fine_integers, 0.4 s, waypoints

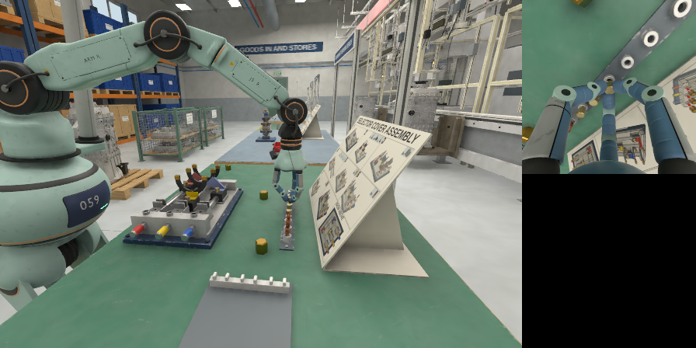R 632 133 835, 0 -1 -100, 98 18 0, 7, tips 0 -11 146, 11 7 146, -9 5 146. Base. Camera 646 -556 1120, -14 95 -29, 99 14 -2
63201,13271,83549,20092,24047,-62,705,0,-1138,14595,1103,728,14584,-868,493,14579,0,0,0

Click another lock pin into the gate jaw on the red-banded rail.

61566,12477,88371,20565,23633,-46,1870,0,1129,13173,-1670,-955,12358,1836,-1092,12382,-2,6,2
